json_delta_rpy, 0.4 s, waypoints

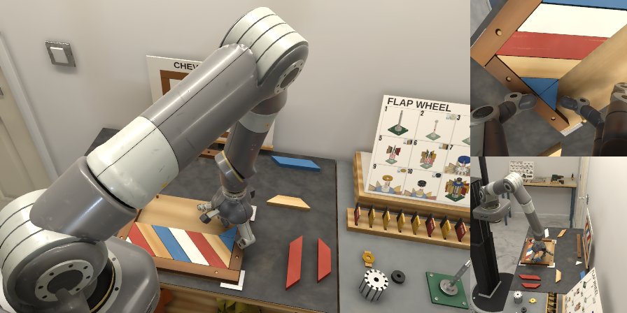R 489 -89 884, 1 2 -100, 53 85 2, 39, tips 0 -33 158, 30 121 161, 0 30 160, -30 120 161. Base. Camera -117 -325 1794, 68 26 -69, 38 -92 3

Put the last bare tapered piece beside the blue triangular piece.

{"arm": {"position": {"x": 56.2, "y": -30.8, "z": 30.0}, "rotation": {"roll": 0.4, "pitch": -0.3, "yaw": -11.0}, "thumb": {"thumb_x": 0.0, "thumb_y": -0.5, "thumb_z": 0.1}, "index": {"index_x": 0.0, "index_y": 4.0, "index_z": -3.9}, "middle": {"middle_x": 0.0, "middle_y": 0.0, "middle_z": -0.1}, "ring": {"ring_x": 0.0, "ring_y": 5.5, "ring_z": -4.2}}, "base": {"forward": 0.2, "left": 0.0, "turn_left": 0.0}}
